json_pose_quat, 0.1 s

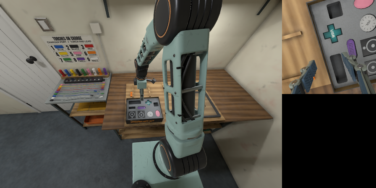R 452 93 141, 0 -1 -100, -100 1 0, 65. Base. Camera -5 129 724, 62 -4 -78, -7 -100 0
{"arm": {"position": [0.452, 0.093, 0.141], "rotation": [0.003, 0.702, -0.712, 0.001], "gripper": 0.065}, "base": [0.000, 0.000, 0.000]}

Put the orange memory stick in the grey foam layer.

{"arm": {"position": [0.490, 0.127, 0.141], "rotation": [-0.001, 0.703, -0.712, 0.002]}}
